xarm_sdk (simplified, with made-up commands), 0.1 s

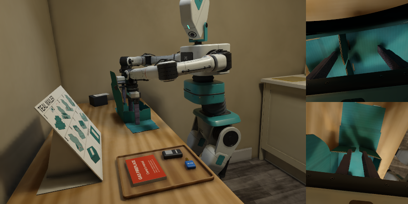R 499 -160 79, 3 0 -100, -99 -15 -3, 32. L 486 50 15, 1 0 -100, 13 -99 0, 127. Base. Camera 591 1208 393, -18 -95 -24, -98 20 -6
right.set_servo_cartesian([499.5, -160.2, 79.1, -178.5, -0.3, -81.7])
right.set_gripper_position(214)
left.set_servo_cartesian([485.7, 49.6, 14.7, 179.9, -0.5, 7.3])
left.set_gripper_position(846)
base.move(0.0, 0.0, 0.0)

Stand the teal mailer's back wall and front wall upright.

right.set_servo_cartesian([500.7, -162.4, 60.4, -179.9, 0.2, -81.7])
right.set_gripper_position(185)
left.set_servo_cartesian([484.9, 51.0, -2.9, 179.9, 0.3, 7.2])
left.set_gripper_position(850)
